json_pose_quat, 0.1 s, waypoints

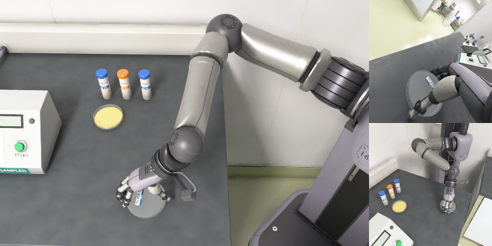R 525 -321 21, 5 4 -100, 79 -61 2, 81, tips 13 -15 101, 18 86 105, 3 91 104, -11 84 102. Camera 703 14 747, -43 -47 -77, -73 68 -1
{"arm": {"position": [0.525, -0.321, 0.021], "rotation": [0.004, -0.897, -0.441, -0.032], "gripper": 0.081, "thumb": [0.013, -0.015, 0.101], "index": [0.018, 0.086, 0.105], "middle": [0.003, 0.091, 0.104], "ring": [-0.011, 0.084, 0.102]}}

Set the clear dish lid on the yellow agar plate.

{"arm": {"position": [0.525, -0.321, 0.032], "rotation": [0.002, -0.899, -0.437, -0.032], "gripper": 0.077, "thumb": [0.013, -0.008, 0.104], "index": [0.018, 0.084, 0.106], "ring": [-0.011, 0.083, 0.102]}}
